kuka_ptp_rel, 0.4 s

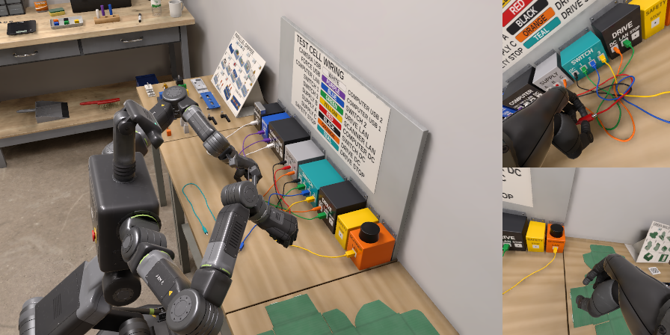R joints 151 77 -106 126 -94 91 -98, 420 -321 241, 13 22 -97, 86 -51 0, 11, tips 15 28 124, 15 66 126, 7 43 74, -10 40 66, -21 40 59. L joints 113 42 -99 124 62 -78 93, 477 105 84, 1 -10 -100, -100 -7 0, 0, tips 16 -38 105, 19 -57 107, 6 -45 63, -10 -42 56, -22 -42 51. Torso joints 187. Base. Camera 7 -1188 1183, 28 75 -59, 94 -35 0

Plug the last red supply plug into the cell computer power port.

R: GRIP(11.6)
L: PTP_REL {A1 -0.89, A2 0.64, A3 -0.03, A4 -2.99, A5 0.23, A6 -5.06, A7 7.66}
